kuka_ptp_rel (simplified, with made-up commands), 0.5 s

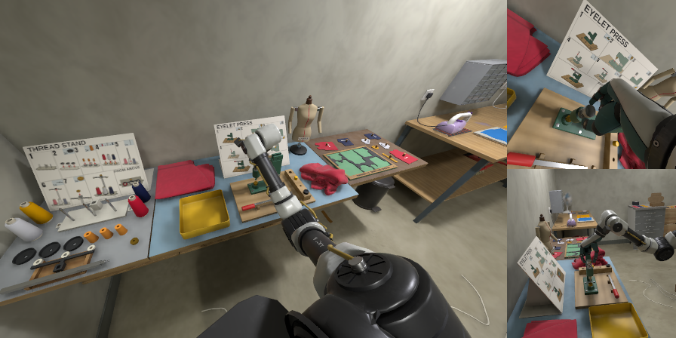R joints 34 25 94 11 -91 21, 562 -418 193, 1 1 -100, 91 -41 0, 19, tips 15 23 124, 15 71 126, 6 43 67, -10 42 58, -22 41 53. Torso joints 365. Base. Head -35 39. Camera 75 -54 676, 62 -44 -65, -57 -82 1

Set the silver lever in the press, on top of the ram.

PTP_REL {A1 -6.22, A2 5.67, A3 14.31, A4 5.67, A5 -7.13, A6 5.59}
GRIP(0.2)
SET_thumb({thumb_x 0.0, thumb_y 15.1, thumb_z -2.0})
SET_index({index_x 1.9, index_y -16.3, index_z -2.8})
SET_middle({middle_x 0.0, middle_y 0.4, middle_z 2.0})
SET_ring({ring_x 0.1, ring_y -0.3, ring_z 2.1})
SET_little({little_x 0.5, little_y -1.0, little_z 2.4})
